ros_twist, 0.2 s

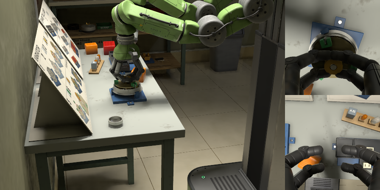R 533 -117 127, 34 3 -94, 8 -100 0, 30, tips 18 -23 131, 18 23 131, -18 23 131, -18 -23 131. L 555 116 60, -1 0 -100, 98 19 0, 0, tips 19 2 128, 18 -8 128, -18 -9 129, -18 12 129. Base. Camera 749 1464 605, -17 -90 -40, -98 19 -1

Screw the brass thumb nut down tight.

right_twist: {linear: {x: 0.000, y: 0.000, z: 0.000}, angular: {x: 0.00, y: 0.00, z: 0.00}}
right_gripper: {position: 0.030}
right_thumb: {thumb_x: 0.000, thumb_y: 0.000, thumb_z: 0.000}
right_index: {index_x: 0.000, index_y: 0.000, index_z: 0.000}
right_middle: {middle_x: 0.000, middle_y: 0.000, middle_z: 0.000}
right_ring: {ring_x: 0.000, ring_y: 0.000, ring_z: 0.000}
left_twist: {linear: {x: 0.001, y: 0.003, z: -0.001}, angular: {x: 0.03, y: 0.01, z: -1.25}}
left_gripper: {position: 0.000}
left_thumb: {thumb_x: 0.000, thumb_y: 0.000, thumb_z: 0.000}
left_index: {index_x: 0.000, index_y: 0.000, index_z: 0.000}
left_middle: {middle_x: 0.000, middle_y: 0.000, middle_z: 0.000}
left_ring: {ring_x: 0.000, ring_y: 0.000, ring_z: 0.000}
cmd_vel: {linear: {x: 0.000, y: 0.000}, angular: {z: 0.00}}
